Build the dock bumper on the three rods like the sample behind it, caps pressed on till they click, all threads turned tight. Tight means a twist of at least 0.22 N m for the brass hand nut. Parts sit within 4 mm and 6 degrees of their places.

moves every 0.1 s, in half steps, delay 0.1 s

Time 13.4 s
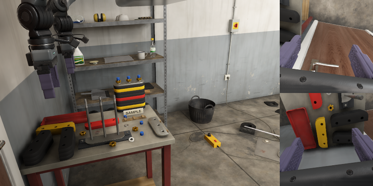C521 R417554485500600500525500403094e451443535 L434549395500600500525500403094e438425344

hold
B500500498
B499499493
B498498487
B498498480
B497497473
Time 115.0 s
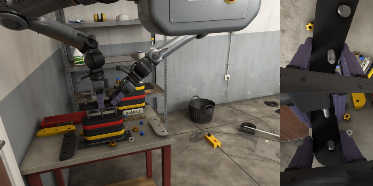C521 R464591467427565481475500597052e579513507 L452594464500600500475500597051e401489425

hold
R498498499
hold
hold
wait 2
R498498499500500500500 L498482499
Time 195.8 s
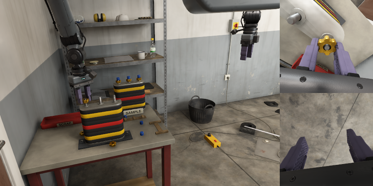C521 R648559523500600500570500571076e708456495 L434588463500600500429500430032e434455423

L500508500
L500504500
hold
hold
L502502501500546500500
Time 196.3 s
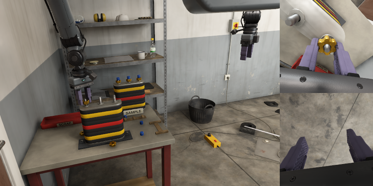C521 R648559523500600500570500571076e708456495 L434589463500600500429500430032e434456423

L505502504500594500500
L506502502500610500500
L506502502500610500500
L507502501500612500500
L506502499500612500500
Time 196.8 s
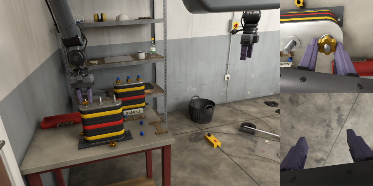C521 R648559523500600500570500571076e708456495 L435589464500600500402500520032e434456424

L507502498500612500500
L505502496500610500500
L504502495500610500500
L504502495500612500500
L502502494500612500500e500504497
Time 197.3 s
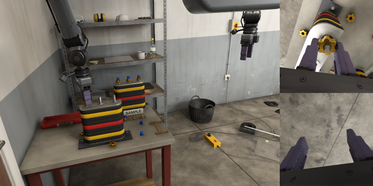C521 R648559523500600500570500571076e708456495 L437589462500600500469500595032e434455425

L501502493500610500500
L501502493500610500500
L498502493500612500500
L496502495500612500500
L496502495500610500500
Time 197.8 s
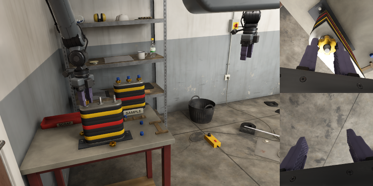C521 R648559523500600500570500571076e708456495 L436589461500600500568500574032e434454424

L495502496500610500500
L495502496500610500500
L494502498500610500500
L493502499500612500500
L494502501500610500500
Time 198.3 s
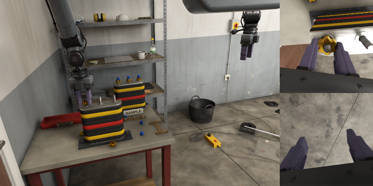C521 R648559523500600500570500571076e708456495 L435589460500600500597500477032e434453425

L493502502500610500500
L495502504500610500500e500506497
L495504504500602500510
L498502503500562500500
L497502500500522500500
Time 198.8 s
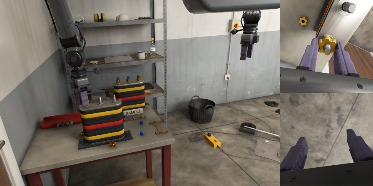C521 R648559523500600500570500571076e708456495 L433589461500600500543500410032e434454425

hold
hold
hold
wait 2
L508498503500452500500
L514498505500402500500
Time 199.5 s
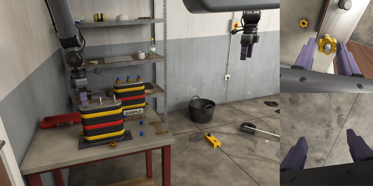C521 R648559523500600500570500571076e708456495 L434590461500600500554500416042e434454425

L509500505500386500500
L502500501500388500500
L500500500500386500500
L500500500500386500500
L500500500500386500500
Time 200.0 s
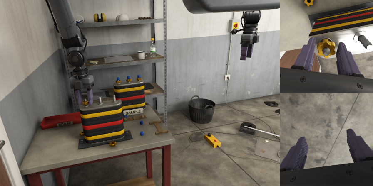C521 R648559523500600500570500571076e708456495 L435590462500600500600500509042e434454425

L498500499500386500500
L498500499500386500500
L500500500500386500500
L500500500500386500500
L500500500500386500500
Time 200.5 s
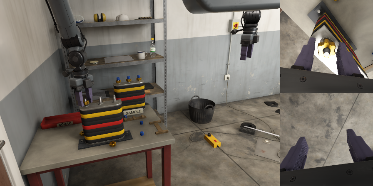C521 R648559523500600500570500571076e708456495 L435590462500600500538500593042e434454425

L500500500500386500500e500506490
L500500500500386500500
L500500503500386500500
L500500500500386500500
L500500500500388500500
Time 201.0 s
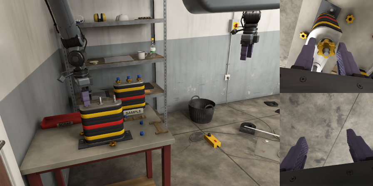C521 R648559523500600500570500571076e708456495 L435590462500600500435500576042e434455423

L501500498500388500500
L500500500500386500500
L500500500501386498500
L500500500501386498500
L500500500500386500460
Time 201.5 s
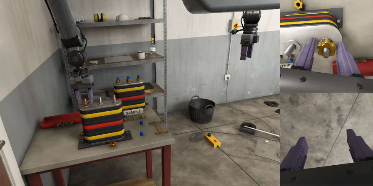C521 R648559523500600500570500571076e708456495 L435590462500600500402500478042e434455423

L500500500500386500460
L500500500500396500460
L500500500500442500500
L500500500500498500464
L500500500500548500500
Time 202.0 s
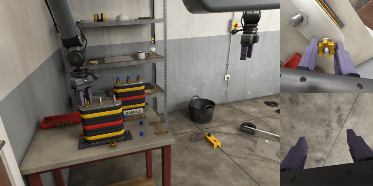C521 R648559523500600500570500571076e708456495 L435589462500600500436500423033e434455423

L500500500500582500500
L500500500500600500500
L500500500500610500500
L500500500500614500500
L500500500500614500500e500504497
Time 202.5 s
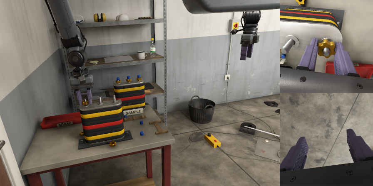C521 R648559523500600500570500571076e708456495 L435590462500600500400500507033e434455424

L500500500500614500500
L500500500500614500500
L500500500500614500500
L500500500500614500500
L500500500500614500500
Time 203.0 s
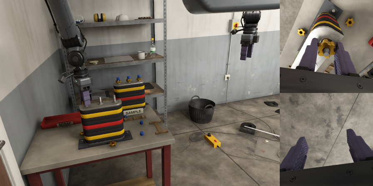C521 R648559523500600500570500571076e708456495 L435590462500600500460500591033e434455424

L500500500500614500500
L500500500500614500500
L500500500500614500500
L500500500500614500500
L500500500500614500500
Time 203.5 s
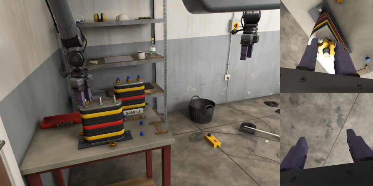C521 R648559523500600500570500571076e708456495 L435590462500600500563500578033e434455425

L500500500502614501500
L500500500502614501500
L500500500500614500500e500502497
L500500500500614500500
L500500500500614500500
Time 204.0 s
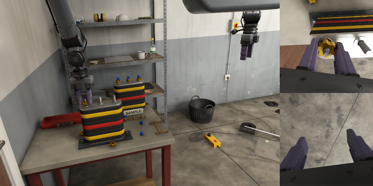C521 R648559523500600500570500571076e708456495 L435590462500600500598500481033e434454425

L500500500500614500500
L500500500500614500500
L500500500500606500510
L500500500500566500509
hold
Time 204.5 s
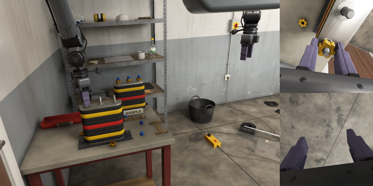C521 R648559523500600500570500571076e708456495 L435590462500600500543500410037e434454426

hold
L500498500500500500500
hold
hold
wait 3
L500502500500452500500
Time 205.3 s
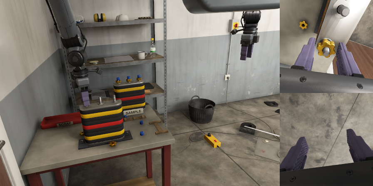C521 R648559523500600500570500571076e708456495 L435590462500600500541500409042e434454426

L500502500500404500500
L500500500500388500500
L500500500500386500500
L500500500500386500500
L500500500500386500500
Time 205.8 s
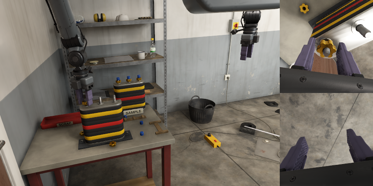C521 R648559523500600500570500571076e708456495 L435590462500600500597500477042e434454425

L500500500500386500500e500504490
L500500500500386500500
L500500500500386500500
L498500499500386500500
L500500500500388500500
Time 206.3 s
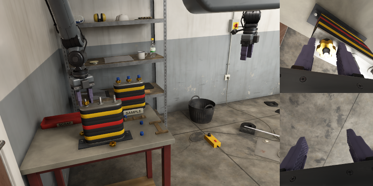C521 R648559523500600500570500571076e708456495 L435590462500600500565500576042e434455424

L500500500500392500500
L500500500500418500500
L500500500498448499500
L500500500498460499500
L500500500500462500500
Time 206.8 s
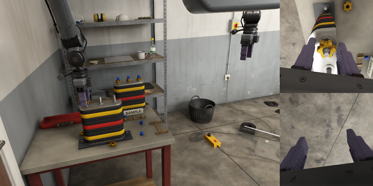C521 R648559523500600500570500571076e708456495 L435590462500600500494500600042e434455424

L500500500500462500500
L500500500500458500500
L500500500500432500500
L500500500500402500500
L500500500500388500500
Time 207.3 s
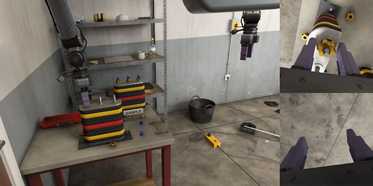C521 R648559523500600500570500571076e708456495 L435590462500600500444500583042e434455424

L500500500500386500500
L500500500500386500500
L500500500500386500500
L500500500500386500500
L500500500498386499460e499508494
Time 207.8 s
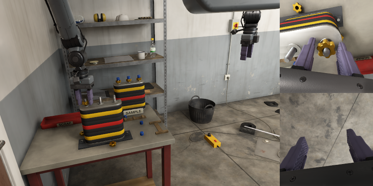C521 R648559523500600500570500571076e708456495 L435590462500600500401500489042e434455424

L500500500498388499460
L500500500500396500460
L501500498500442500462
L501500498500498500500
L500500500500548500500
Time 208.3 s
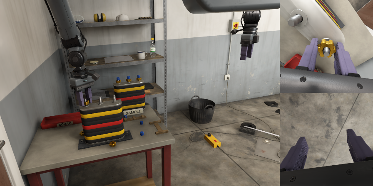C521 R648559523500600500570500571076e708456495 L435590462500600500438500421034e434456423

L500500500500582500500
L501500498500600500500
L501500498500610500500
L501500498500614500500
L500500500500614500500
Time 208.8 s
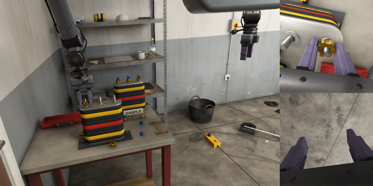C521 R648559523500600500570500571076e708456495 L435590462500600500400500496034e434456424

L500500500500614500500
L500500500500614500500
L498500499500614500500
L498500499500614500500
L498500499500614500500
